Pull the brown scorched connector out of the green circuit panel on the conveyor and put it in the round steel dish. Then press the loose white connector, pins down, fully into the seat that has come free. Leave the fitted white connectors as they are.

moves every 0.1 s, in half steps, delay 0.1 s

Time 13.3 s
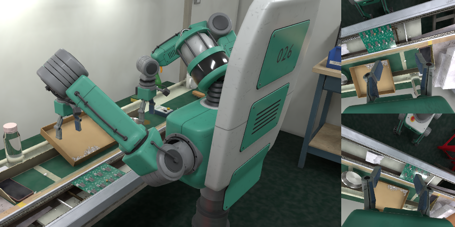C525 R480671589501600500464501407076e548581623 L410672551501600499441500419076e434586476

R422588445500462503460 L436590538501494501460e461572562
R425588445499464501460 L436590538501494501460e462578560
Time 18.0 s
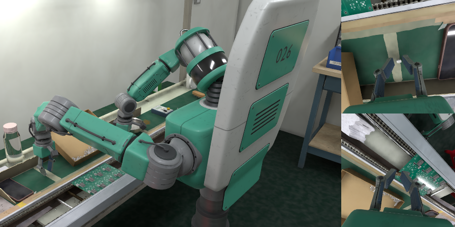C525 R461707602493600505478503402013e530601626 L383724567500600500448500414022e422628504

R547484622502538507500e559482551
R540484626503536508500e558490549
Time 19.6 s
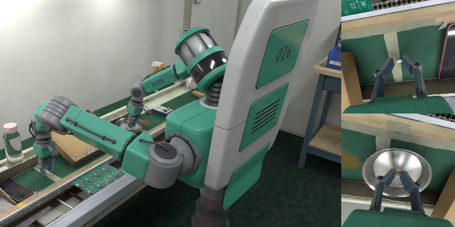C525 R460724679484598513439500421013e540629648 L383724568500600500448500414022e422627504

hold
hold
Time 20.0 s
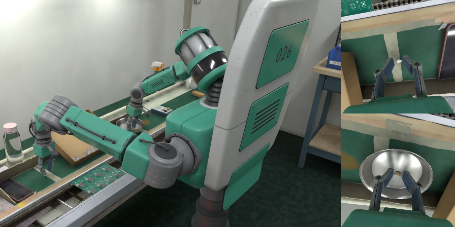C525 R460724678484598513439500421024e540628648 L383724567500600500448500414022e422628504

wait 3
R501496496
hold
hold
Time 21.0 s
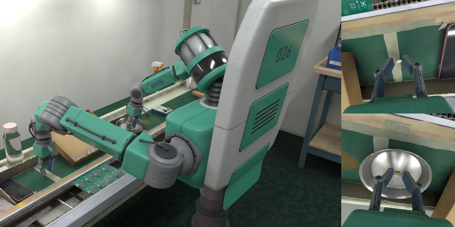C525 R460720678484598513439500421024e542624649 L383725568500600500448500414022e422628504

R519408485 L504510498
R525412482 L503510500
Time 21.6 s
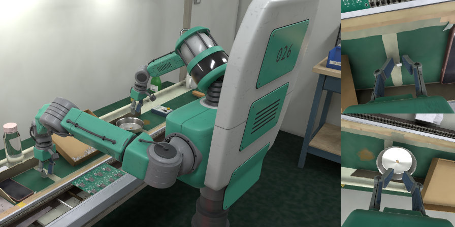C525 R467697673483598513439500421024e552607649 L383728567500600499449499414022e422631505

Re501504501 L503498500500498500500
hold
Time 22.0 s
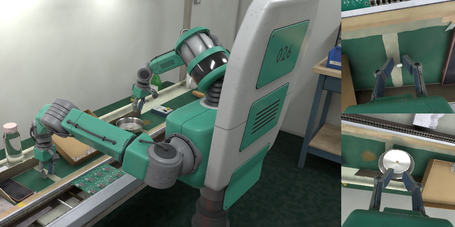C525 R468695672484598513439500421024e553606649 L383729568500600499450499413022e423631505

hold
L501496496
hold
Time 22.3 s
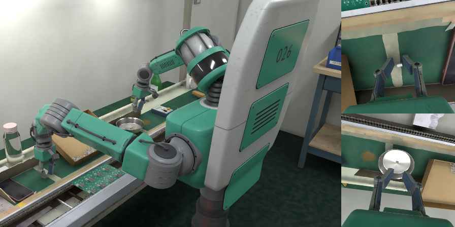C525 R468695672484598513439500421024e553606649 L383729568500600499450499413022e422631505

hold
hold
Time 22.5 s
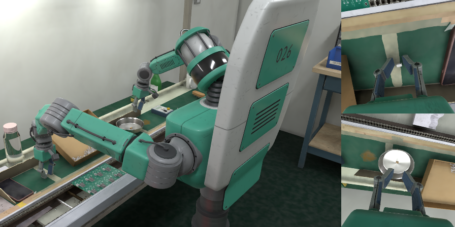C525 R468695672484598513439500421024e553606649 L382728567500600499450499413022e422631505

L501496499500500500487
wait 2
L503498497
hold
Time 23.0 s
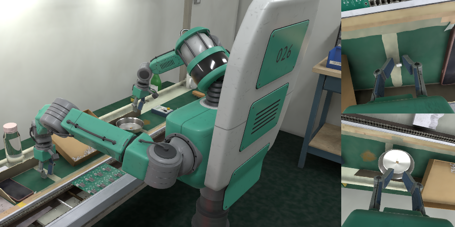C525 R468695672484598513439500421024e553606649 L383728567500600499450499413019e422631505

hold
hold
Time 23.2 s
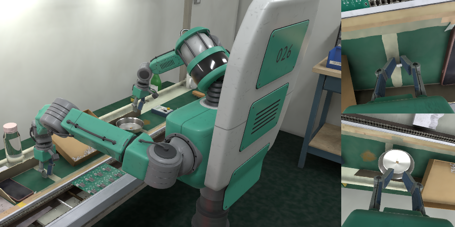C525 R468695672484598513439500421024e553606649 L383729567500600499450499413013e422631505

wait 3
L511474491497502494500
L525452482493504487500
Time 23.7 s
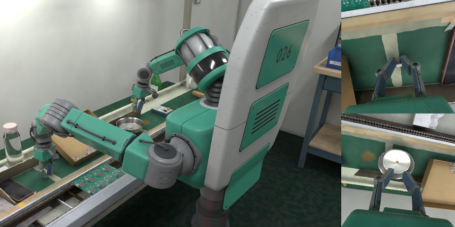C525 R468695672484598513439500421024e553606649 L383727567501600499449499414013e422630505

L553446465482506472500
L578460450472506460500e497508500
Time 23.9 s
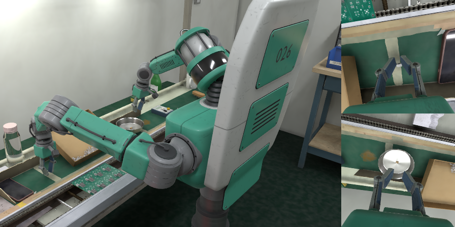C525 R468695672484598513439500421024e553606649 L388722564509599494448499415013e422626503

L585478445468508453500e497530506
L581492447469508454500
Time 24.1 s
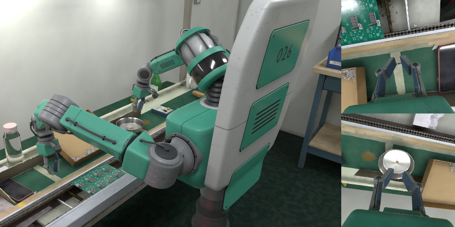C525 R468695672484598513439500421024e553606649 L396719559524595482445498416013e422627503

L568512454476506461500
L553522465482504469500
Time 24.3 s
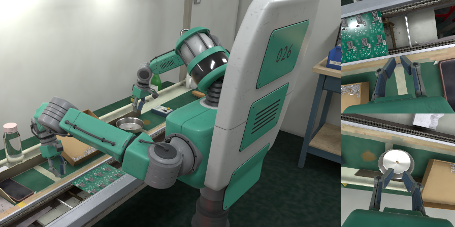C525 R468695672484598513439500421024e553606649 L403720554537589474443499418013e421630503

L535530478488502480500
L518528490
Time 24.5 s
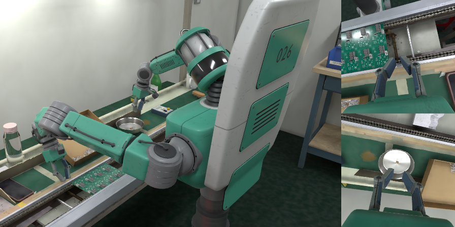C525 R468695672484598513439500421024e553606649 L407723552544585469442500418013e421634504

L506516494
L501504496500500500500
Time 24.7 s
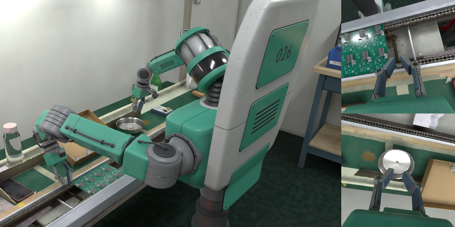C525 R468695672484598513439500421024e553606649 L408726551544584468442500418013e422636505

hold
hold
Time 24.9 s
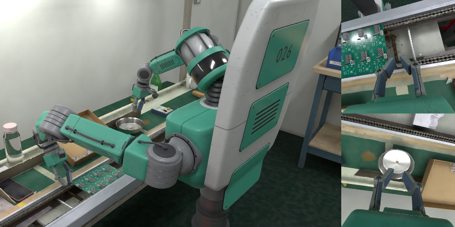C525 R468695672484598513439500421024e553606649 L408726551544584468442500418013e422636505

L501504501
L500508503500502500500
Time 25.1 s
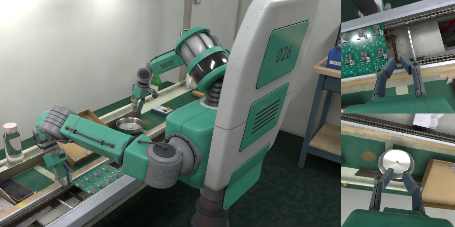C525 R468695672484598513439500421024e553606649 L408726551544584469442500418013e422637505

L497506503
L494498503
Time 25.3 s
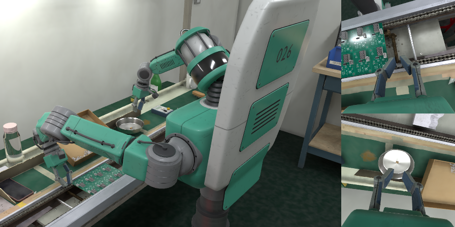C525 R468695672484598513439500421024e553606649 L407727552544584468442500419013e422638506

L496496504
L497496503
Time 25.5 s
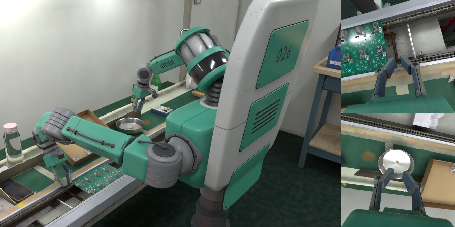C525 R468695672484598513439500421024e553606649 L407727552544584468442500419013e422639507

L497496500504500504500
L499496499507500510500
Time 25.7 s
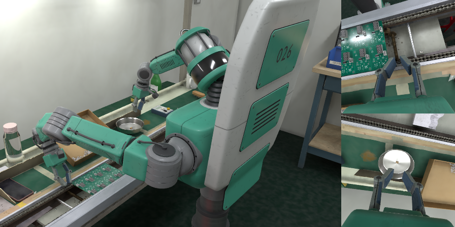C525 R468695672484598513439500421024e553606649 L406727553544584468442500419013e422639507

L499494499510500515500
L501496499513500518500
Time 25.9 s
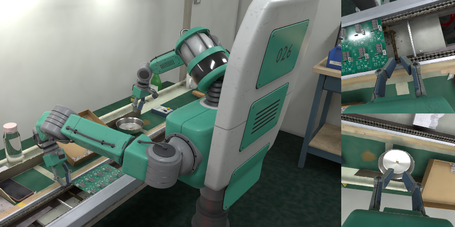C525 R468695672484598513439500421024e553606649 L406727553539587471442500419013e422635505

L501496499515500519500
L501498499516500521500e491472475
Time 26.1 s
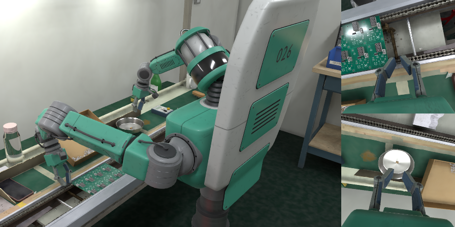C525 R468695672484598513439500421024e553606649 L406727553533591476442500419013e421630502

L501496499515500519500
L501496499515500519500
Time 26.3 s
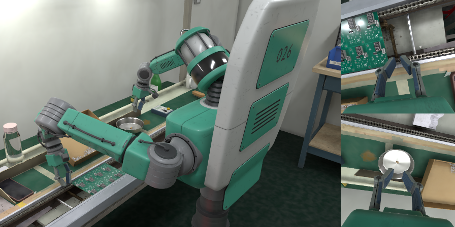C525 R468695672484598513439500421024e553606649 L406727553526595481442500419013e420627499

L500498497515500519500
L501498499513498518500
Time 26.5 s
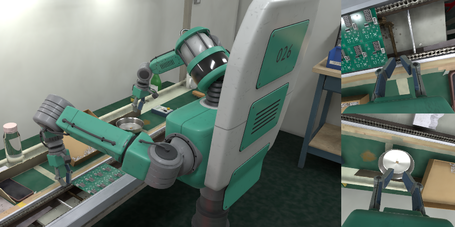C525 R468695672484598513439500421024e553606649 L406727553519597486442500419013e420623497

L500498500509500511500
L500496500503500506500
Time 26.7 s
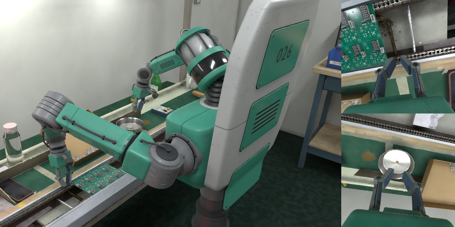C525 R468695672484598513439500421024e553606649 L406727553515598490442500419013e420620496

hold
L501498499
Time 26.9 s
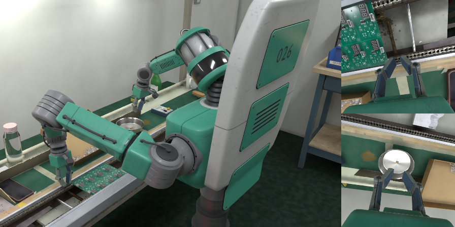C525 R468695672484598513439500421024e553606649 L406727553514598490442500418013e421620496

L504496498500502500500
L513482498501508501500
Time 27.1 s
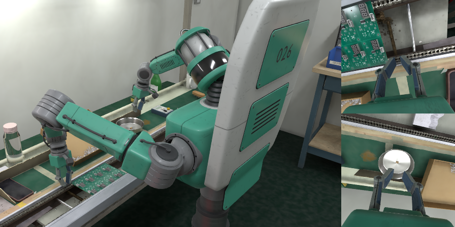C525 R468695672484598513439500421024e553606649 L406727553514598490442500419013e421620496

L524468498501518501500
L538464500500536503500
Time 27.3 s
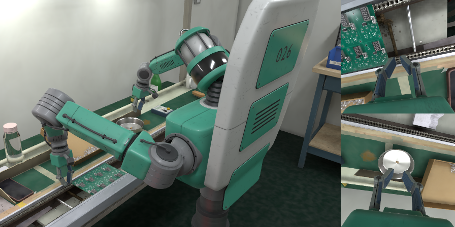C525 R468695672484598513439500421024e553606649 L408725553513599490437500422013e421617495

L551468504499552504500
L555476511497560506500e516480521
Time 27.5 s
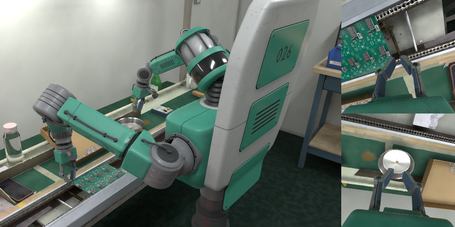C525 R468695672484598513439500421024e553606649 L413722553509599487424499435013e423613496

L557482513496562504500
L557490513496564502500
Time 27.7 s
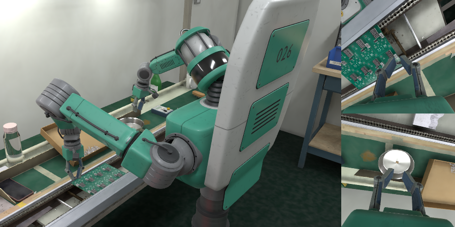C525 R468695672484598513439500421024e553606649 L419720555504599484412496453013e425611498

L556490514496564502500
L556492517493564502500
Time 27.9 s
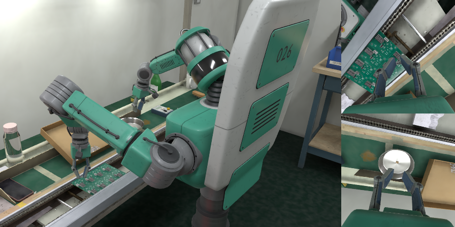C525 R468695672484598513439500421024e553606649 L424719556500598482403495475013e427609502

L554494516490564502500e522500540
L553498517489564500500e519508541
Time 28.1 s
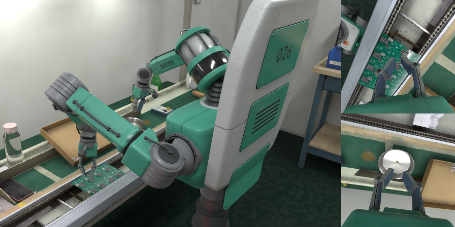C525 R468695672484598513439500421024e553606649 L430719558495598480400494498013e430609506

L553500517489562500500e521510542
L550504517489558497500
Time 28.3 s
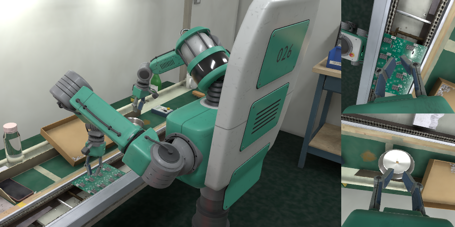C525 R468695672484598513439500421024e553606649 L435719560490597477402494521013e432609510

L547508514489552497500
L540512513490544499500
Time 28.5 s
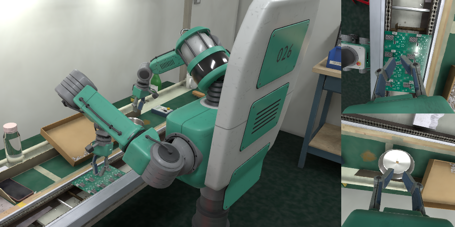C525 R468695672484598513439500421024e553606649 L440720562486596476408497540013e435610514

L533518509490536499500
L523522505493526499500
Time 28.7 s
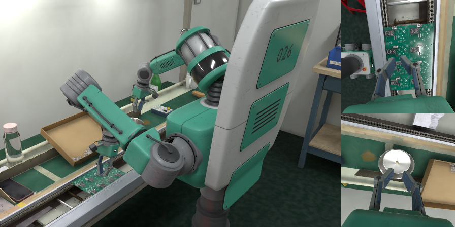C525 R468695672484598513439500421024e553606649 L444722564483595474415499552013e437611518

L511524503496516499500
L506514500
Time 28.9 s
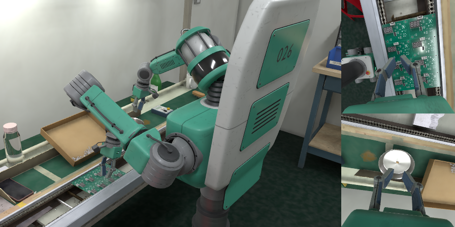C525 R468695673484598513439500421024e553606649 L445725564481595473418500557013e438613521

L501504499
hold
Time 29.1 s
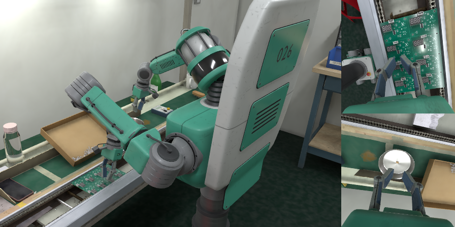C525 R468695672484598513439500421024e553606649 L446726564481595473419500558013e438614521

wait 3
L498498496
hold
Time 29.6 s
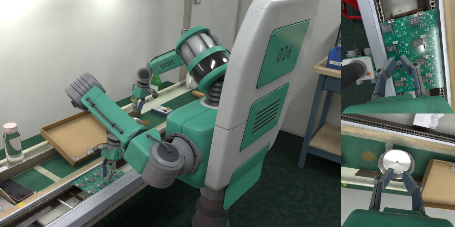C525 R468695672484598513439500421024e553606649 L445726564481595473418500558013e438614521

hold
hold
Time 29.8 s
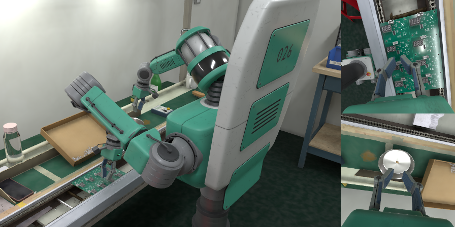C525 R468695672484598513439500421024e553606649 L445726564482595473418500558013e438614521

L501502499506502497500e487512490
L501506499511502494500
